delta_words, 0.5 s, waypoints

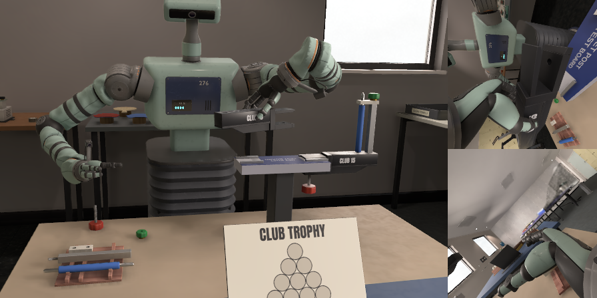R -304 307 1113, 95 -13 -29, -31 -9 -95, 81, tips 13 -10 103, 18 89 104, 3 90 105. L 75 149 1055, -56 77 -31, 46 -2 -89, 34, tips 13 -13 104, 17 -59 105, 4 -60 105. Base. Camera 498, 0 22 98, 100 -2 0

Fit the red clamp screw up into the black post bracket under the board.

R left 1 L left 159 down 79 cw 11 close 15t502466489i500522493m500512496 B500500500
